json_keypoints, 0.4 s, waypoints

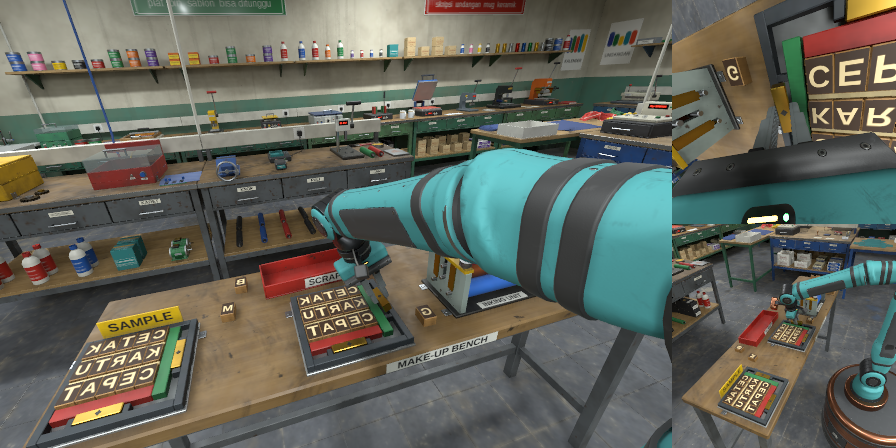R 537 -99 51, -14 -35 -92, 11 92 -37, 17. Camera 71 209 498, 82 -37 -43, -43 -90 -5
{"arm": {"points": [554.0, -56.8, 162.0, 535.0, -116.5, 57.9, 539.3, -82.0, 44.1]}}

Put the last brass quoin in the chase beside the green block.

{"arm": {"points": [545.6, -54.3, 158.1, 535.7, -111.6, 52.1, 539.9, -84.5, 41.2]}}
